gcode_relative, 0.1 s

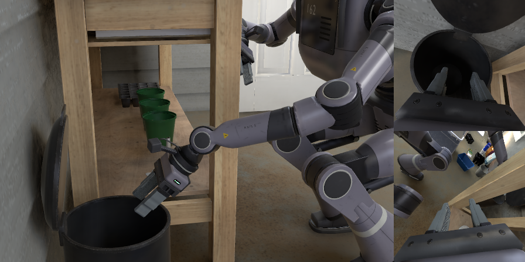R 307 -160 322, 7 76 -64, 69 43 58, 46. L 667 279 141, 70 -11 -71, 0 -99 15, 55. Camera 716 1249 641, -17 -93 -32, -98 18 0

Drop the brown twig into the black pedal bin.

T2 G91 G1 X-9.0 Y-0.9 Z7.7 A0.0 B0.0 C0.0 S65.8
